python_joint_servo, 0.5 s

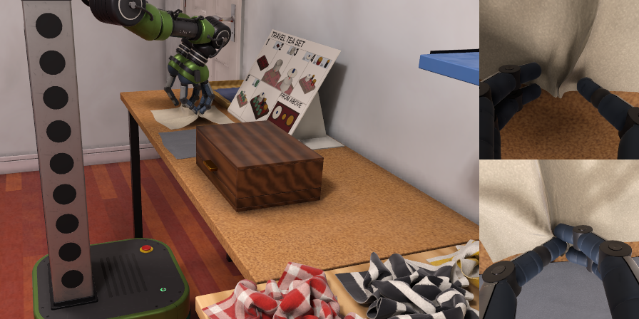R joints -28 -14 94 19 -109 28, 280 -72 827, 10 7 -99, 99 1 10, 0, tips 0 -1 143, 12 4 148, -12 13 142. L joints -20 -11 89 17 -112 21, 288 106 810, 4 -7 -100, -100 -1 -3, 34, tips 0 26 145, 12 -25 147, -12 -25 147. Torso joints 781. Base. Camera -164 -1586 1263, 34 87 -35, 94 -35 3
right.servo_j([-0.495, -0.239, 1.644, 0.335, -1.900, 0.488])
right.gripper.move(0.000)
right.move_thumb(0.000, -0.001, 0.143)
right.move_index(0.012, 0.004, 0.148)
right.move_middle(-0.012, 0.013, 0.142)
left.servo_j([-0.355, -0.200, 1.547, 0.289, -1.948, 0.360])
left.gripper.move(0.034)
left.move_thumb(0.000, 0.026, 0.145)
left.move_index(0.012, -0.025, 0.147)
left.move_middle(-0.012, -0.025, 0.147)
torso.move(0.781)
base.move(0.000, 0.000, 0.000)

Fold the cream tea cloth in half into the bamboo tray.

right.move_thumb(0.000, 0.018, 0.130)
right.move_index(0.012, -0.021, 0.134)
right.move_middle(-0.012, 0.007, 0.140)
left.servo_j([-0.343, -0.166, 1.464, 0.292, -1.932, 0.339])
left.move_index(0.012, -0.026, 0.147)
